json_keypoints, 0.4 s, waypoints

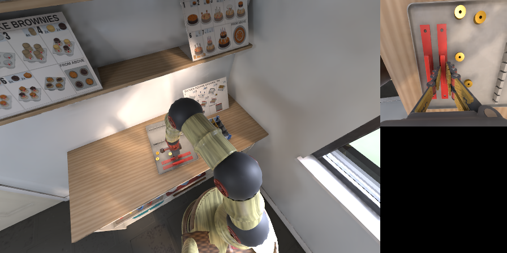R 472 252 853, 0 0 -100, 96 29 0, 14. Base. Camera 50 189 1865, 56 -6 -83, -9 -100 0
{"arm": {"points": [471.9, 252.8, 972.7, 455.8, 247.5, 852.8, 487.9, 257.3, 852.7]}, "base": [0.0, 0.0, 0.000]}

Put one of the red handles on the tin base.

{"arm": {"points": [476.3, 247.3, 1061.0, 463.1, 242.6, 941.0, 488.5, 252.0, 940.9]}, "base": [0.0, -0.2, 0.000]}
